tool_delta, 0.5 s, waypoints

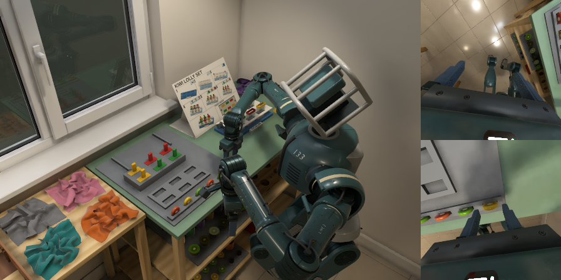R 96 1058 1272, 0 100 0, 65 0 76, 49. L 66 886 778, 0 100 0, -7 0 100, 110. Base. Camera 1136, 0 60 80, 100 0 0

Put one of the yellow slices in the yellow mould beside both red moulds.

R498497542500500501500 B500500500
